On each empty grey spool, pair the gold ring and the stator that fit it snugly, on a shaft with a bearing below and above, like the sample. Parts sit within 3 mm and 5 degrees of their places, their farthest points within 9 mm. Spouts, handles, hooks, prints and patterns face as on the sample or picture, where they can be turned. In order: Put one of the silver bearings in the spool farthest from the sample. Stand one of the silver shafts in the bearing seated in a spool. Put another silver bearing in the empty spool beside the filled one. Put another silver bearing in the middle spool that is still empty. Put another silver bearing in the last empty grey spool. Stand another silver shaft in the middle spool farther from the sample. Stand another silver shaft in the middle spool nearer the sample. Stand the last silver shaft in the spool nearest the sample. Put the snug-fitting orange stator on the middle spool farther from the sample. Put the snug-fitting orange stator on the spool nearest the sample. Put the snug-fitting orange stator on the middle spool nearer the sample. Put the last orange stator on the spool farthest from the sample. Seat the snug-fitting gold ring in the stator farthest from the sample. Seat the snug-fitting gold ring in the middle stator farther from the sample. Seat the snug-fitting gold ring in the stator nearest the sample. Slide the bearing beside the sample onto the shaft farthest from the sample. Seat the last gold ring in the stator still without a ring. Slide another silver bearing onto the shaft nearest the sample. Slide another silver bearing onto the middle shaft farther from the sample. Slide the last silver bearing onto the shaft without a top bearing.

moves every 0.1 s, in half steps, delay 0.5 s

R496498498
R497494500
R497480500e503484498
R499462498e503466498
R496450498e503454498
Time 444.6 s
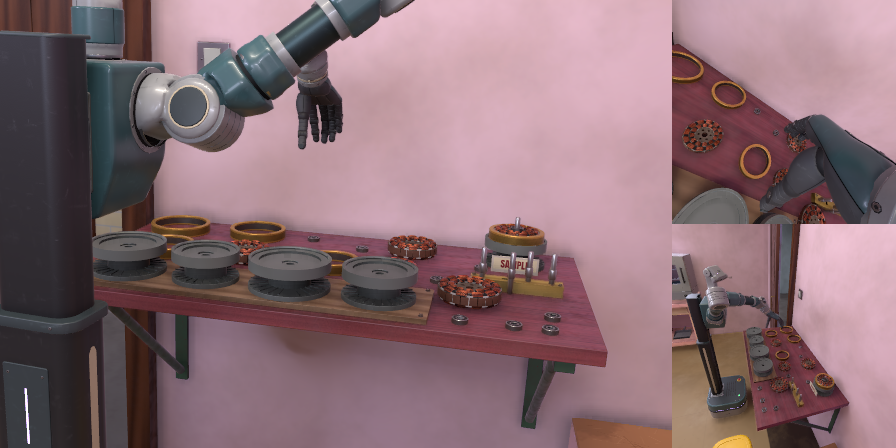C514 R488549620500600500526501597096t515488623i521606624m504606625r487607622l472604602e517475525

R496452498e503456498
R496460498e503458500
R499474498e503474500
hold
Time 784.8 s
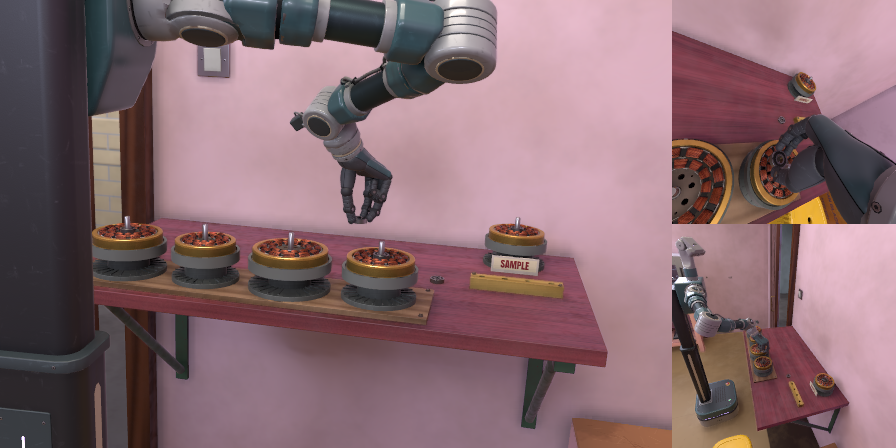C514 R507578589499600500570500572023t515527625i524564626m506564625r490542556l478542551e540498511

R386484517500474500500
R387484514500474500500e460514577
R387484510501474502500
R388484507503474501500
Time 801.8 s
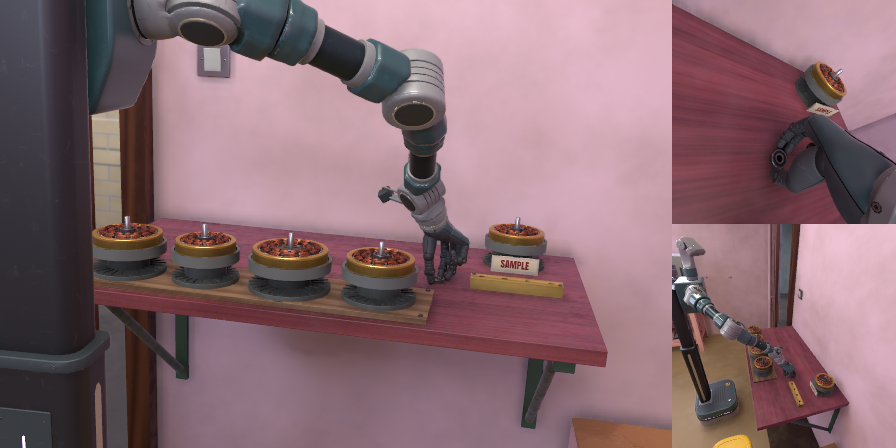C514 R556616618499600500567500574028t515526625i524569625m506569626r490540566l479539560e528516535

Rt501516495i499496498m500495497r500500497l501500497
Rt501515496i499495498
R496496497i499493498m500493497r500500497l501501497
R491476496m500492498r500500497
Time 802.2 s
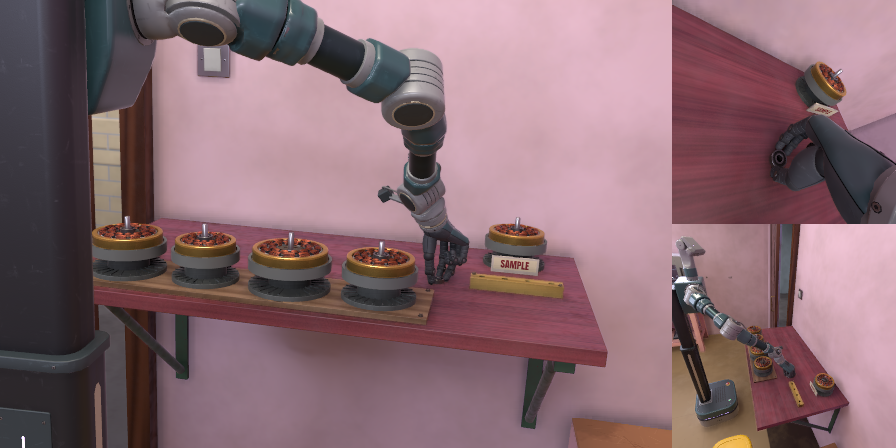C514 R556616618499600500567500574024t515526625i524566626m506565626r490540566l479539560e528516535

R482454492l500500498
R457432485500498500500r499500497l500500498
R433424473e532452455
R416422468500496500500r500501497l500501498e529454457
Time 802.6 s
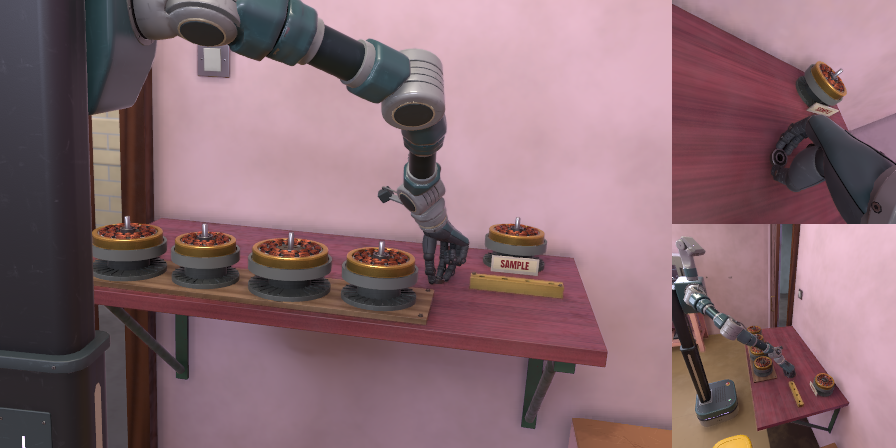C514 R556616618499600500567501574022t515529624i524567625m506566625r491540563l479539556e528516535

R411428467
R408432466498496501500
R406434465r500501498l500501498
R401440465498496501500
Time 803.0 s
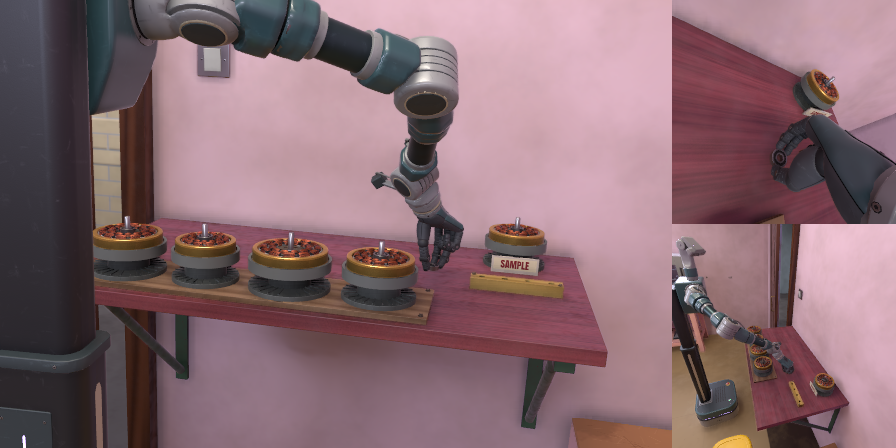C514 R548605615499600500566500575022t515529625i524566625m506565626r490540559l479540554e533509527

R397448463
R395454462500496500500r499501499
R395456462500496500500e500490504
R394458460498496501500
